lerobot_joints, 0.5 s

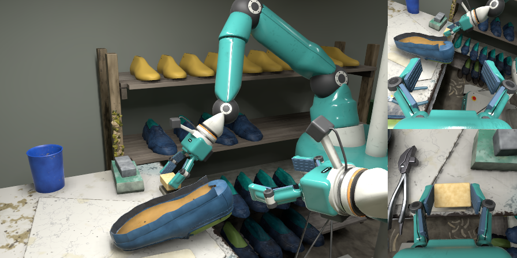R joints 1 44 121 24 -34 144, 588 -187 51, 70 0 -72, 0 -100 0, 59. L joints 22 39 98 58 72 52, 521 158 198, 16 -95 -26, -96 -22 20, 96. Torso joints 411. Camera 851 573 453, -38 -87 -31, -92 40 0
{"right_j1.pos": 1.3, "right_j2.pos": 44.2, "right_j3.pos": 121.1, "right_j4.pos": 24.1, "right_j5.pos": -33.8, "right_j6.pos": 144.2, "right_grip.pos": 62, "left_j1.pos": 22.5, "left_j2.pos": 38.9, "left_j3.pos": 98.4, "left_j4.pos": 58.0, "left_j5.pos": 71.9, "left_j6.pos": 52.4, "left_grip.pos": 100, "t1.pos": 410.7}

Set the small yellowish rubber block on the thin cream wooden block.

{"right_j1.pos": 1.5, "right_j2.pos": 46.6, "right_j3.pos": 121.3, "right_j4.pos": 22.1, "right_j5.pos": -36.2, "right_j6.pos": 146.4, "right_grip.pos": 53, "left_j1.pos": 22.5, "left_j2.pos": 39.0, "left_j3.pos": 98.4, "left_j4.pos": 58.0, "left_j5.pos": 71.9, "left_j6.pos": 52.4, "left_grip.pos": 100, "t1.pos": 410.7}
